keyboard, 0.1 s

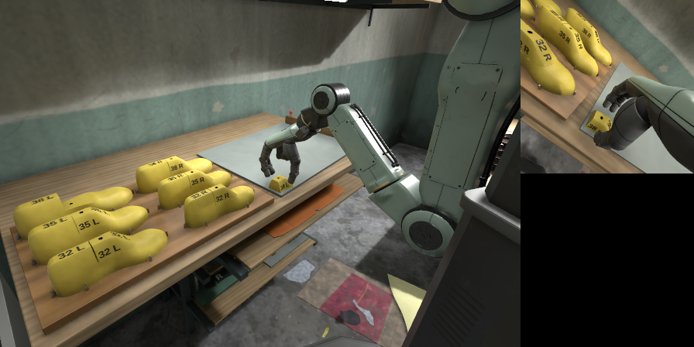R 66 391 707, 3 100 -2, -76 3 64, 58, tips 19 18 148, 31 95 150, 8 95 150, -13 48 79. Base. Camera 444, 1 48 88, 100 -2 0

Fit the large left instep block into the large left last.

> f6
